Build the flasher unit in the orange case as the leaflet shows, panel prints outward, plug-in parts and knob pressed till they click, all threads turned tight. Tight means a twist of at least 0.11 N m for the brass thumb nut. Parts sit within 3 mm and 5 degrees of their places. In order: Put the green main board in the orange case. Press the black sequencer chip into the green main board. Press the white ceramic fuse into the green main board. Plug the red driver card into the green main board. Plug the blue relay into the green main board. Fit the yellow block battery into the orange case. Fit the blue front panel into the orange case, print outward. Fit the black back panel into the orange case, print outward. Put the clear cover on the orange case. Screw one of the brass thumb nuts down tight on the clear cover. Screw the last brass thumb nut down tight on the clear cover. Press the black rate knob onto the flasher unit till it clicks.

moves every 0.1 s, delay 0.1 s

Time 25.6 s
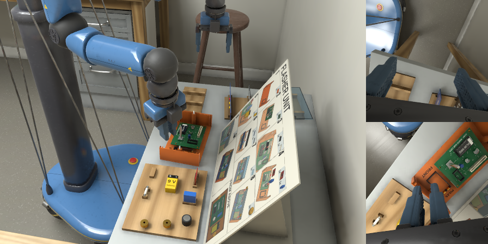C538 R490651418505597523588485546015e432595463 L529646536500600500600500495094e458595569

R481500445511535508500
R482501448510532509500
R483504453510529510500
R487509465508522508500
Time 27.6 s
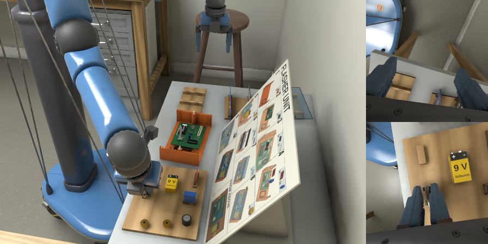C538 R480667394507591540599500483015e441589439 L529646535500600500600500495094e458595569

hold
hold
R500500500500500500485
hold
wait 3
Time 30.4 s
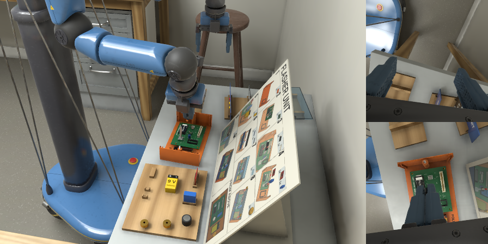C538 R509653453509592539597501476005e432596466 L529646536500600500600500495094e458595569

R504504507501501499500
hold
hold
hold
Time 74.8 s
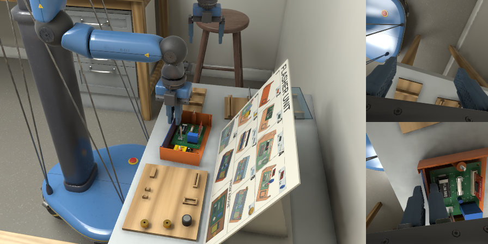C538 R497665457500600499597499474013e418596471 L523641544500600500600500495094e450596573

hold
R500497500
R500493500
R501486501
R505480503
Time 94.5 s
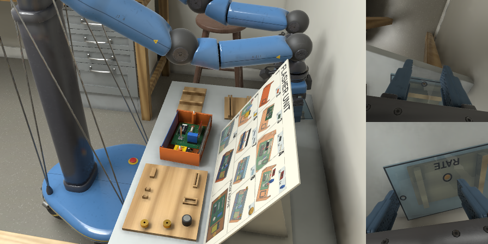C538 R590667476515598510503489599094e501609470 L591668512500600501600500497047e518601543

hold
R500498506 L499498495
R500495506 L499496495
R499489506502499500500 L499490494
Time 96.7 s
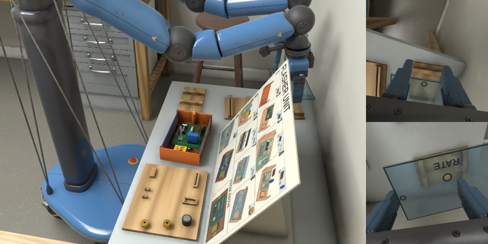C538 R586643474514598510504489599094e500605469 L588645511500600502600501496047e516598543

R499473506e501478501 L499472495e500479499
R500477506e501479501 L499476494e500479499
R500479505e500480501 L499479494e500480499
R500479506e500480501 L499479495e499480499
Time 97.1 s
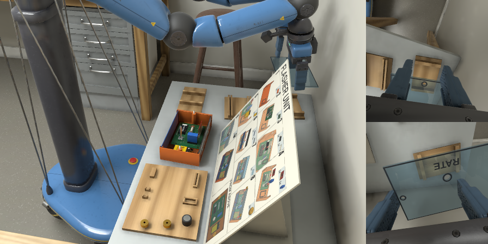C538 R586634474514598510504489599094e500595469 L588636510500600502600500496047e516589543

R499479506e500479501 L499478495e499480499
R499479506e500479501 L499478495e500479499
R499479506e500479501 L499478495e500479499
R500478506e500479501 L499477495e500479499
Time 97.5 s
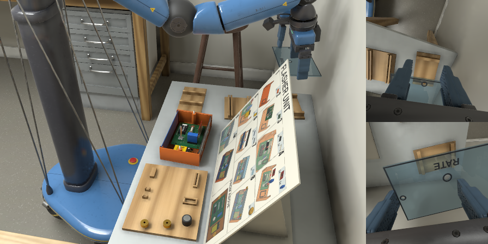C538 R586625474514598510504489599094e500586469 L588627510500600502600500496047e516580543

R500478506e500479501 L499478495e499480499
R500479506e500479501 L499479495e499480499
R499479506e500479501 L499478495e499480499
R499479506e500480501 L499478495e499480499
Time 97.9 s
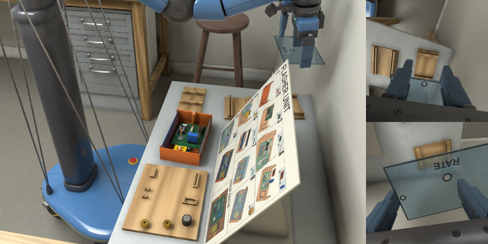C538 R586616474514598510504489599094e500577469 L588618511500600502600500496047e516570543

R499482506e500481501 L499482495e499481499
R499488506e499484501 L499488495e499484499
R500494506 L499494495
hold
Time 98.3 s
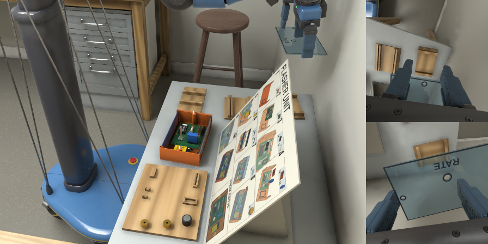C538 R586611474514598510504489599094e500570469 L587612511500600502600500496047e516564543

hold
hold
hold
hold
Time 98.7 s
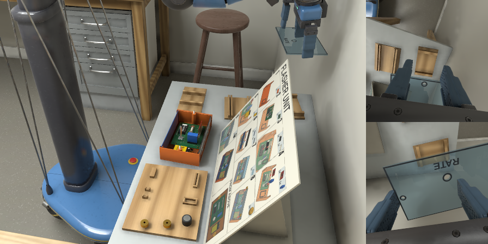C538 R586611474514598510504489599094e500570469 L588613511499600502600501496047e516564543

R496500506 L496499495
R492503506502500500500 L493502495498501499500
R485507506502501500500 L488506495498502500500
R479510507502502500500 L483509496499503500500
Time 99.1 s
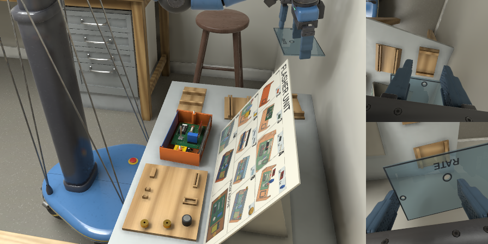C538 R582613474515598510505489599094e497574469 L584615511499600501600501494047e513568543

R472514508502503500500 L477513496499504500500
R467516508502504500500 L472516496498505500500
R464518508502504500500 L469517497498505500500
R464519508502504500500 L468518497498505500500
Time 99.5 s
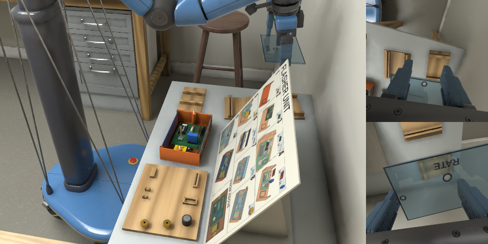C538 R570620475516598509512489599094e485587470 L574622511500600502599500488047e504580546

R464519508502504500500 L468519497498505500500
R464519508502504500500 L469519496498505500500
R463519508502505500500 L469519496499506500500
R463519508502505501500 L468519496499506500500
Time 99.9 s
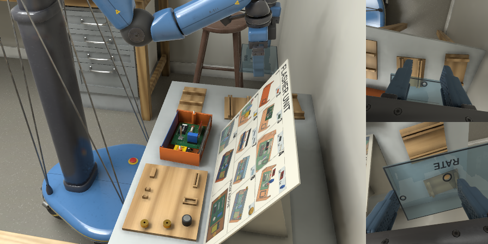C538 R552630476516598508521489597094e469598470 L559632512500600502598500479047e493590549

R464519507502504500500 L468518495498505500500
R465518505502503500500 L469517493498505500500
R468516500502503500500 L470516489498504500500
R470515494502502500500 L471515483498503500500
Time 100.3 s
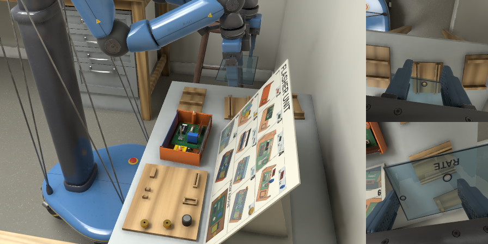C538 R539637476516598506526489596094e453605470 L548638511501600502597500474047e482597552

R473513488502501500500 L472513476
R475511482 L473511471498501501500
R477510477 L474509467
R478509475 L475508464
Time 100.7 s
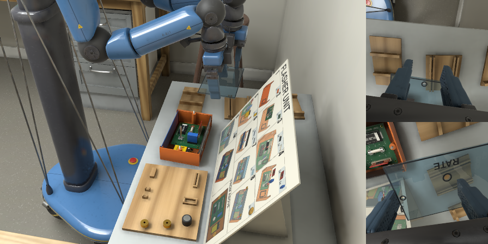C538 R527642466516598506527489596094e441608468 L537644501500600502596501473047e476599550

R478509474 L475508464
R478509474 L475507463
R478509474 L475508463498500500500
R478508473 L475508463
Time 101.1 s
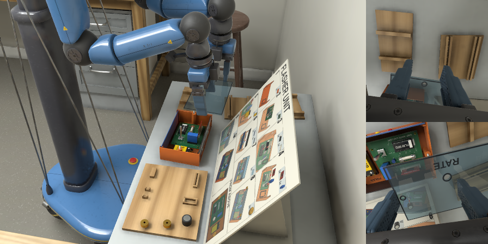C538 R517647452516598506527489596094e432609468 L527649488500600503596501473047e473599545

R478509473 L476507463497500500500
R479509474502499500500 L476507464
R481509477 L478507467
R483509481 L481507470
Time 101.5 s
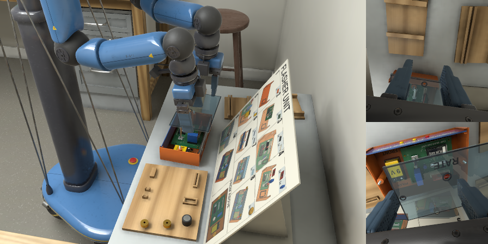C538 R508650439516598507527489596094e427609469 L517653474500600502596500473047e471597538

R487508486 L485506476
R491507492 L489504481497500500500
R495505498501499500500 L493502487
R498503502 L496500491
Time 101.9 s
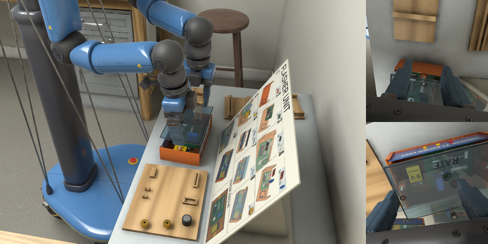C538 R503654433516599506526490596094e426609469 L513656468500600502596500474047e470595535

R500502504
L499498494
hold
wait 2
R501501505 L499498494
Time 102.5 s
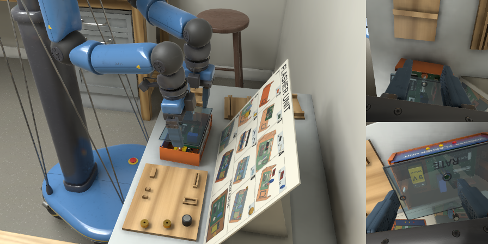C538 R503654433516599506526490596094e426609469 L512656468500600502596500474047e470595535

R501502505 L499499494
R501503505 L499500494
R501505505 L499501494
R501506505 L499502495
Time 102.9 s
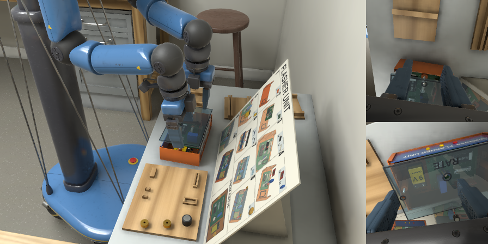C538 R503655433516599506526490596094e426609469 L513658468500600502597500474047e470595535

R501506505 L499503495
R500507505 L499503495
R500507505 L499503494
R500506505 L499503494
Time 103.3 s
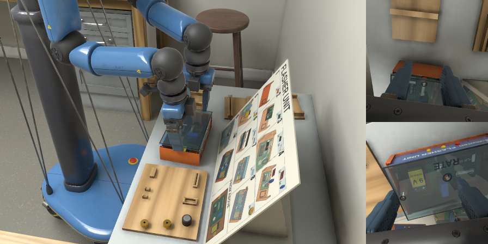C538 R503658433516599506526490596094e425609470 L513660468500600502596500474047e470595535

R501505505 L499502494
R501505505 L499501495
R501505505503499499500
hold
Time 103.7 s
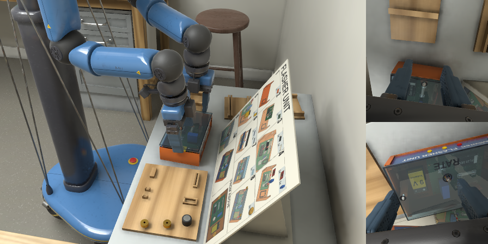C538 R503659433516599505526491596094e425609470 L513661468501600501596500474047e470595535

hold
R500502503 L499501497
R500500500 L500501499
R499499498 L501500502
R499499496 L501499504
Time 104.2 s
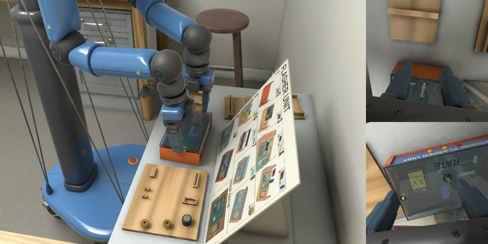C538 R503659433516598507526489596094e425609470 L513661468501600500596500473047e470596536

R499497497 L501497503
R500494499 L500494502
R499489497500499500500 L501488504
R498486492499497501460 L504482508499500498500
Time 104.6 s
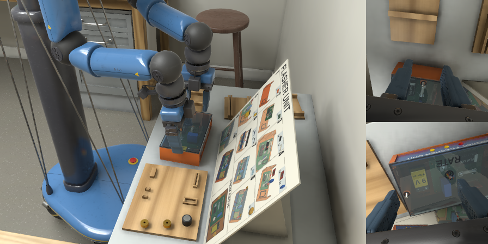C538 R503657431517598508525488596094e426609469 L513659469500600500596500473047e470596537

R497486481498494502460 L511478516497500495500
R496488469498492502460 L517477526495499493500
R494493458497489502460 L523479536493498491500
R492498450496486503460 L526481543491495489500
